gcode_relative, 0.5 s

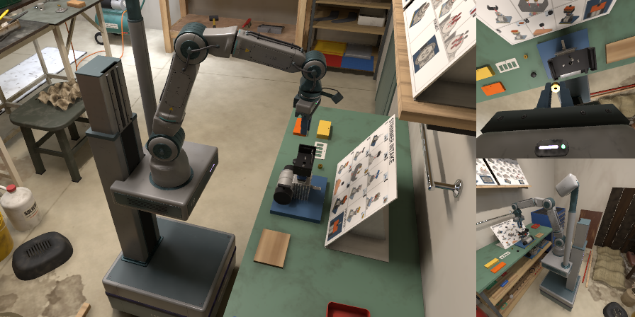R 523 90 261, 0 1 -100, -18 -98 -1, 16. Base. Camera 622 -966 987, -23 74 -63, 96 30 0

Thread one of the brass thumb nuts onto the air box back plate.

G91 G1 X-2.2 Y-15.8 Z-4.8 A0.0 B-0.1 C8.2 S11.0
